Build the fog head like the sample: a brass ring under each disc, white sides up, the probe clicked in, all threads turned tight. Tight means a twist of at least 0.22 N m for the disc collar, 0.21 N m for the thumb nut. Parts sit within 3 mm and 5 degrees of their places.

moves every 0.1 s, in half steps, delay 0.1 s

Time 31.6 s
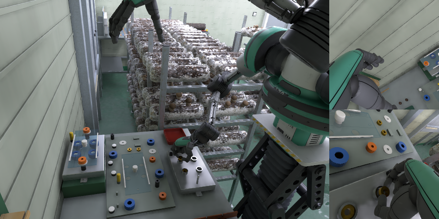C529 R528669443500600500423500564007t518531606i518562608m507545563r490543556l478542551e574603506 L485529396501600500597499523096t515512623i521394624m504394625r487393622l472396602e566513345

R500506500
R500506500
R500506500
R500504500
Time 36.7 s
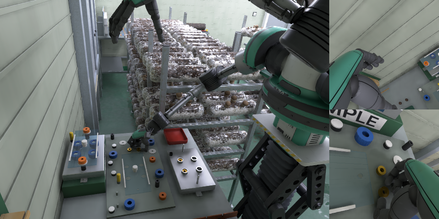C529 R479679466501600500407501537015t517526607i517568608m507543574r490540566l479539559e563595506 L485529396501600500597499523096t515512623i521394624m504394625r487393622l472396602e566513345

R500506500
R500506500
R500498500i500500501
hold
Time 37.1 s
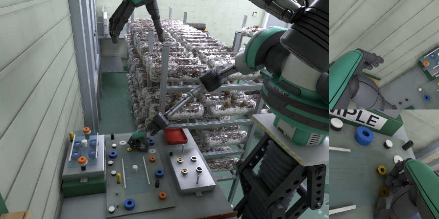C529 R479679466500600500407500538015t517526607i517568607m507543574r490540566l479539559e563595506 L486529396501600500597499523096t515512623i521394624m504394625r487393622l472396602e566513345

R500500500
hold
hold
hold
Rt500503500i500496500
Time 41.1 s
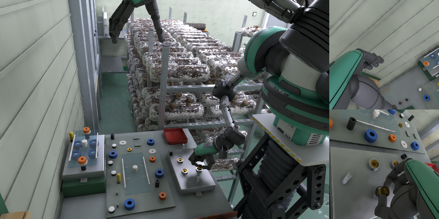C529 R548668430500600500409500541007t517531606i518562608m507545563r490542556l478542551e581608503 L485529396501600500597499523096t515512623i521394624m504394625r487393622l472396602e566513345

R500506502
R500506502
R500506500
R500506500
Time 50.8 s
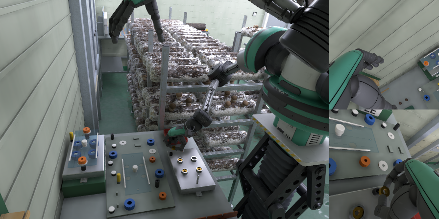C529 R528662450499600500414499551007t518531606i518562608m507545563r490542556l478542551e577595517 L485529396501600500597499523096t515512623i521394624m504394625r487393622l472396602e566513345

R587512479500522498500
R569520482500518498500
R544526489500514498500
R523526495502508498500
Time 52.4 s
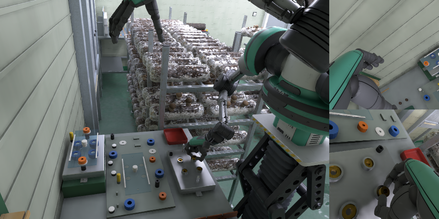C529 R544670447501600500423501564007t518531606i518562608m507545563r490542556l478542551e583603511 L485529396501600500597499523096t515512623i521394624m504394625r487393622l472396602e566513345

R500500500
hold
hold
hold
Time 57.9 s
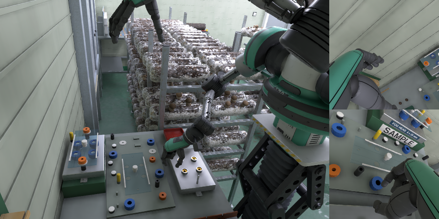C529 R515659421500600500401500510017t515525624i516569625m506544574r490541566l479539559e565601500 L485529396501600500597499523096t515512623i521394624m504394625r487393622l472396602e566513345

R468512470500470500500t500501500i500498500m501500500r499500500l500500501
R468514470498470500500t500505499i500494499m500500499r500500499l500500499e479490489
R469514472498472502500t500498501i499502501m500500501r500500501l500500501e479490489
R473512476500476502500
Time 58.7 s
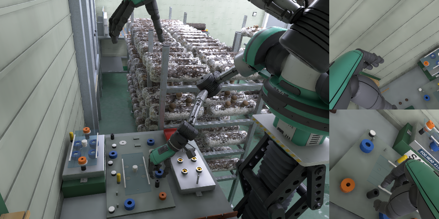C529 R503665411500600500404500473015t515526625i515568626m506543574r490540566l479539560e559599496 L485529396501600500597499523096t515512623i521394624m504394625r487393622l472396602e566513345

hold
hold
R500512500
R498526500502502502500
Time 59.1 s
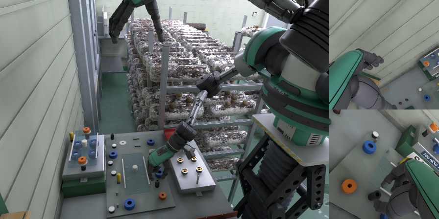C529 R503666411500600499404500473015t515526625i515568626m506544575r490540566l479539560e559599496 L485529396501600500597499523096t515512623i521394624m504394625r487393622l472396602e566513345

R498530500
R500526500
hold
R502504500
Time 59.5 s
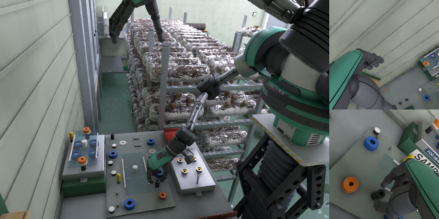C529 R503672411499600500404499473015t515526625i515568626m506544575r490540566l479539560e560601494 L485529396501600500597499523096t515512623i521394624m504394625r487393622l472396602e566513345

hold
R500500500
Rt500504500i500496500
Rt500506500i500494500
Ri500494500
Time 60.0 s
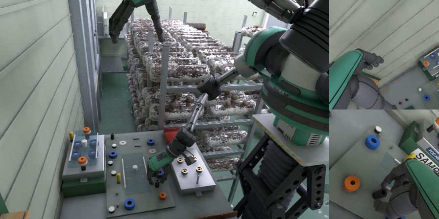C529 R503672411499600500404499473012t515527625i515566626m506544574r490540566l479539560e560601494 L485529396501600500597499523096t515512623i521394624m504394625r487393622l472396602e566513345

Rt500505500i501494500
Rt500505500i501494500
Rt500501499i500497499
Rt500505498i500494498m500500499r500500499l500500499
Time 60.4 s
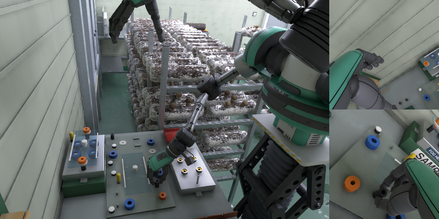C529 R503672411499600500404499473005t515532625i516561626m506544575r490540566l479539560e560601494 L485529396501600500597499523096t515512623i521394624m504394625r487393622l472396602e566513345

Rt501510497i501490497m500500497r500500497l501500497
R500498500500498500500t501513496i502489496
R500492500500490500500m500500497r500500497l501501497
R500486500500480500500i502488496m500500497r500500497l501500497
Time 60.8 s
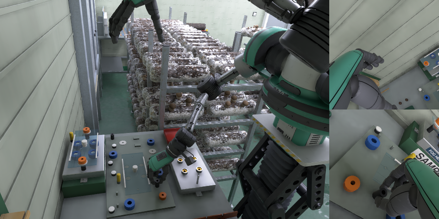C529 R503671411499600500404499471004t515533624i516560625m506544572r490540563l479539557e559601494 L485529396501600500597499523096t515512623i521394624m504394625r487393622l472396602e566513345

R502476500500470500500m500500497r500500497
R506468501500462500500m500500497r500500497l500500498
R516462500500460500500
R528462501500458498500m500500497r500501497l500500498e486460534
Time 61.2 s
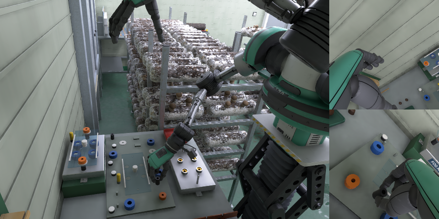C529 R503666411499600500413499451004t515533624i516560626m507544568r490540560l479539554e557595500 L485529396501600500597499523096t515512623i521394624m504394625r487393622l472396602e566513345

R538466501500458498500e490460535
R542470501500460500500m500500497r500501498l500501498e494464533
R548474502500460500500
R548478502500458498500m500500497r499501498
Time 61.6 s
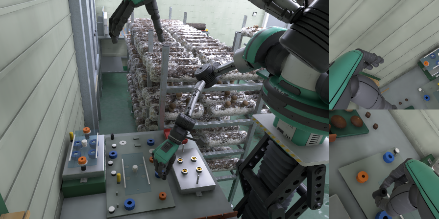C529 R513659411499600501433500425004t515533624i516560626m507544565r491541557l479540552e556588507 L485529396501600500597499523096t515512623i521394624m504394625r487393622l472396602e566513345

R550480500498458498500
R550480500498460500500m500501498r499501499l500501499
R550482502500460500500
R550484502500458498500
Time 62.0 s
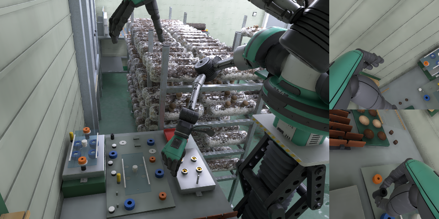C529 R522655411499600500455499411004t515533624i516560626m507545563r490542556l478541551e556582511 L485529396501600500597499523096t515512623i521394624m504394625r487393622l472396602e566513345

R552488502500458498500
R552488501500460500500
R552490501500460500500
R552492501500458498500
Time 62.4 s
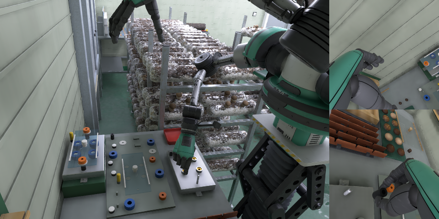C529 R534653411499600500487500401004t515533624i516560626m507545562r490542556l478541551e555578513 L485529396501600500597499523096t515512623i521394624m504394625r487393622l472396602e566513345

R546494502500458498500
R538498501500460500500
R528502500500464500500
R518504500500470500500
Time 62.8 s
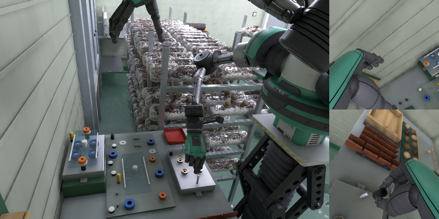C529 R542652412500600500515500401004t515533624i516560626m507545562r490542556l478541551e553577512 L485529396501600500597499523096t515512623i521394624m504394625r487393622l472396602e566513345

R508502499500482500500
R504502500
hold
hold
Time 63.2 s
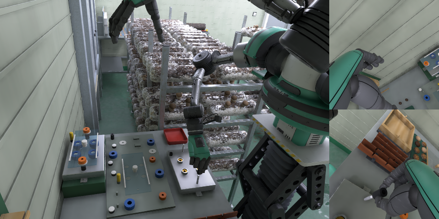C529 R543653412500600500523500403004t515533624i516560626m507545562r490542556l478541551e553577512 L485529396501600500597499523096t515512623i521394624m504394625r487393622l472396602e566513345

hold
R500502500
R500506500
R500508500
R500508500
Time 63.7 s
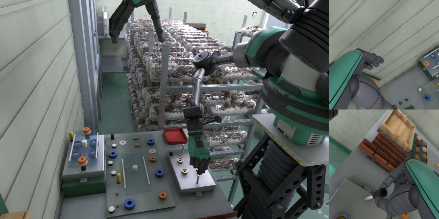C529 R543654412500600500523500403004t515533624i516560626m507545562r490542556l478541551e553578511 L485529396501600500597499523096t515512623i521394624m504394625r487393622l472396602e566513345

R500506498
R500506498
R500506500
R500506500
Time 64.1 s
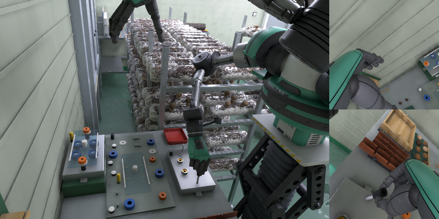C529 R543655411500600500523500403004t515533624i516560626m507545562r490542556l478541551e553578511 L485529396501600500597499523096t515512623i521394624m504394625r487393622l472396602e566513345

R500508500
R500510500e495498495
R500510500
R500510500
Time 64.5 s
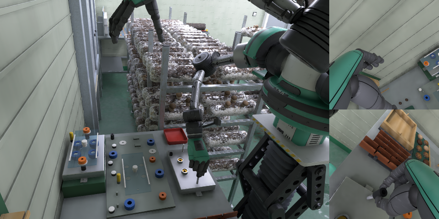C529 R543657411500600500523500403004t515533624i516560626m507545562r490542556l478541551e552578510 L485529396501600500597499523096t515512623i521394624m504394625r487393622l472396602e566513345

R502510500
R500510500
R500510500
R500512500
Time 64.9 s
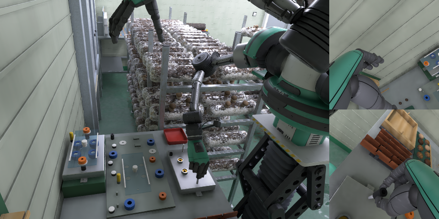C529 R543659411500600500523500403004t515533624i516560626m507545562r490542556l478541551e552579510 L485529396501600500597499523096t515512623i521394624m504394625r487393622l472396602e566513345

R500510500
R500510500
R500510500
R500510500
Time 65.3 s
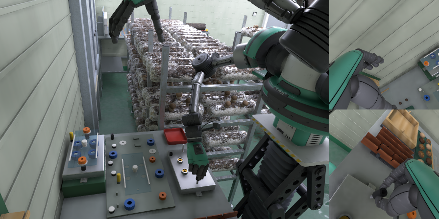C529 R543661411500600500523500403004t515533624i516560626m507545562r490542556l478541551e552580509 L485529396501600500597499523096t515512623i521394624m504394625r487393622l472396602e566513345

R500510500
R500510500
R500510500
R500510500
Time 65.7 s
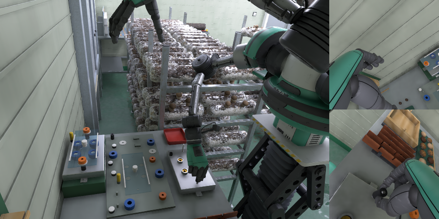C529 R543664411500600500523500403004t515533624i516560626m507545562r490542556l478541551e552581509 L485529396501600500597499523096t515512623i521394624m504394625r487393622l472396602e566513345

R500510500
R500510500
R502508500
R502504500
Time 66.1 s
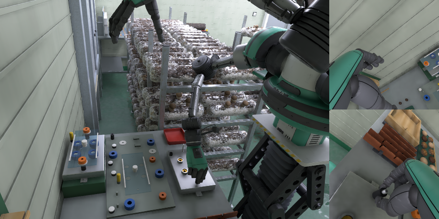C529 R543666411500600500523500403004t515533624i516560626m507545562r490542556l478541551e552582508 L485529396501600500597499523096t515512623i521394624m504394625r487393622l472396602e566513345

R500504500
R500504500
R500506500
R500506500
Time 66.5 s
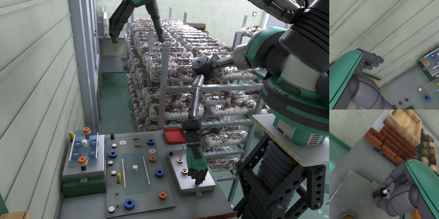C529 R543667411500600500523500403004t515533624i516560626m507545562r490542556l478541551e552582508 L485529396501600500597499523096t515512623i521394624m504394625r487393622l472396602e566513345

R500500500
hold
hold
hold
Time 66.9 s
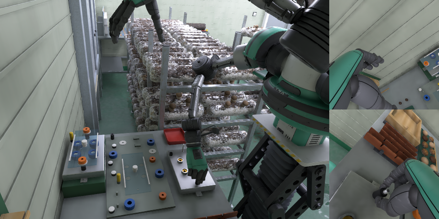C529 R543667411500600500523500403004t515533624i516559626m507545562r490542556l478541551e552582508 L485529396501600500597499523096t515512623i521394624m504394625r487393622l472396602e566513345

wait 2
Rt501510498r500501500
Rt500505499i501494498
Rt500500499i500501500r500499500
R500500502t500499500r500499500
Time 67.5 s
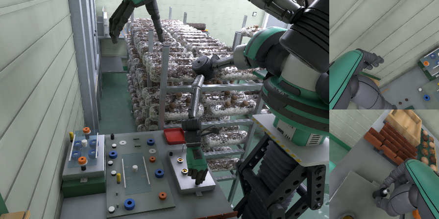C529 R543667411500600500523500403006t515532624i516560626m507545562r490542556l478541551e552582508 L485529396501600500597499523096t515512623i521394624m504394625r487393622l472396602e566513345

Rt500499500i500502500
Rt500498500i500502500
Rt500497500i499503500
Rt500495500i499506500m500500502r500499502l500499503
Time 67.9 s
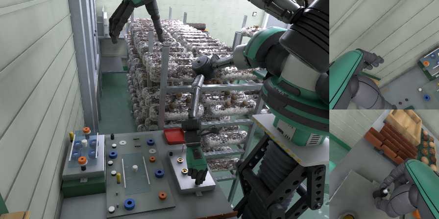C529 R543667412500600500523500403010t515529624i515564626m507545563r490542556l478541551e553582508 L485529396501600500597499523096t515512623i521394624m504394625r487393622l472396602e566513345

Rm500499507r500499506
Rm500499505l501498506
Rm500499507
R502492498500510500500m499500505r500500502l500500503
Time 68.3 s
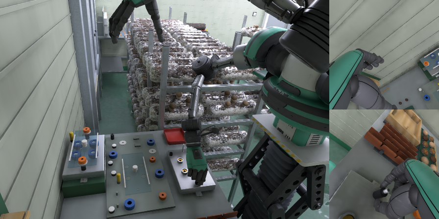C529 R543667412500600500522500403015t515526624i515568626m507543570r490541562l479539557e553582508 L485529396501600500597499523096t515512623i521394624m504394625r487393622l472396602e566513345

R502478500500526500500m499500505r500500502l500500503
R498462502500536500500r500500502l500500502
R493450505500540500500m500500502r500500502
R478452517500540498500r500500502l501500501
